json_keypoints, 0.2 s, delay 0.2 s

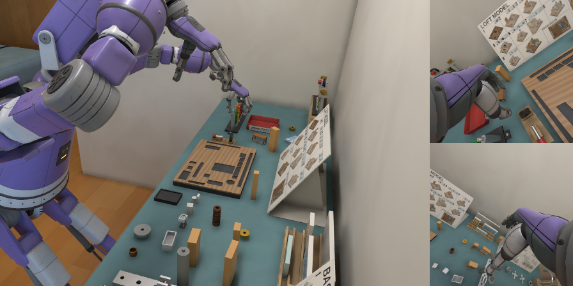R 462 -25 1304, 0 0 -100, 100 0 0, 96, tips 15 -12 123, 21 106 124, 4 106 125, -13 107 122. L 429 645 958, 0 0 -100, -100 1 0, 51, tips 15 -14 124, 23 -79 125, 6 -80 125, -10 -40 66. Base. Camera 680 -752 1552, -21 86 -47, 96 27 6
{"right": {"points": [462.1, -25.4, 1424.1, 404.1, -25.4, 1304.1, 520.1, -25.4, 1304.1], "thumb": [14.9, -12.0, 123.1], "index": [21.1, 105.6, 124.2], "middle": [3.9, 106.3, 125.3], "ring": [-12.5, 106.7, 121.6]}, "left": {"points": [428.3, 645.1, 1078.3, 393.4, 645.0, 958.2, 464.1, 644.6, 958.4], "thumb": [15.1, -14.1, 124.4], "index": [23.3, -79.3, 125.3], "middle": [5.9, -80.0, 125.1], "ring": [-9.9, -40.2, 66.0]}, "base": [0.0, 0.0, 0.000]}

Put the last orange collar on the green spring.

{"right": {"points": [461.9, -26.0, 1424.0, 403.9, -25.9, 1304.0, 519.9, -25.9, 1304.0]}, "left": {"points": [428.4, 644.6, 1078.6, 393.6, 644.6, 958.5, 464.0, 644.2, 958.7], "thumb": [15.2, -14.2, 124.4], "index": [23.4, -79.8, 125.3], "middle": [5.9, -79.9, 125.2], "ring": [-9.9, -40.0, 65.6]}, "base": [13.4, -65.4, -0.002]}
